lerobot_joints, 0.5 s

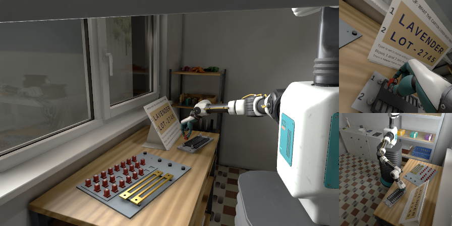R joints -1 77 67 77 -42 5, 396 -739 84, 0 0 -100, 90 -44 0, 4, tips 15 33 124, 15 60 126, 6 44 69, -10 41 61, -21 39 56. Torso joints 287. Base. Camera 280 516 544, 17 -95 -25, -98 -18 2
{"j1.pos": -1.3, "j2.pos": 77.2, "j3.pos": 67.3, "j4.pos": 77.2, "j5.pos": -42.5, "j6.pos": 5.1, "grip.pos": 4, "thumb_x.pos": 15.1, "thumb_y.pos": 32.9, "thumb_z.pos": 124.4, "index_x.pos": 15.5, "index_y.pos": 60.0, "index_z.pos": 125.7, "middle_x.pos": 6.5, "middle_y.pos": 43.6, "middle_z.pos": 69.5, "ring_x.pos": -9.9, "ring_y.pos": 41.0, "ring_z.pos": 61.3, "little_x.pos": -21.4, "little_y.pos": 39.5, "little_z.pos": 56.0, "t1.pos": 287.3, "forward.pos": 0.0, "left.pos": 0.0, "turn_left.pos": 0.0}

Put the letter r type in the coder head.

{"j1.pos": -0.1, "j2.pos": 76.5, "j3.pos": 66.4, "j4.pos": 77.5, "j5.pos": -43.8, "j6.pos": 3.7, "grip.pos": 0, "thumb_x.pos": 15.2, "thumb_y.pos": 37.6, "thumb_z.pos": 123.3, "index_x.pos": 16.5, "index_y.pos": 55.0, "index_z.pos": 123.9, "middle_x.pos": 6.4, "middle_y.pos": 43.5, "middle_z.pos": 69.2, "ring_x.pos": -10.0, "ring_y.pos": 41.2, "ring_z.pos": 61.0, "little_x.pos": -20.5, "little_y.pos": 38.9, "little_z.pos": 56.7, "t1.pos": 287.3, "forward.pos": 0.0, "left.pos": -0.2, "turn_left.pos": 0.0}
